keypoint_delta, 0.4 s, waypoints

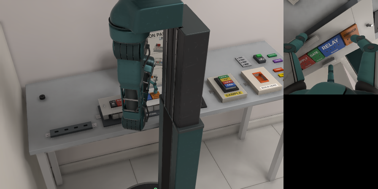R -20 1076 1289, 13 99 4, 72 -7 -70, 133, tips 0 -77 152, 58 34 153, -69 40 152. Base. Camera 1159, -1 64 77, 100 2 0

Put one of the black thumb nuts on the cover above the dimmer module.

R499492500503500497497500503t500503500i505503499m506497500 B500500500
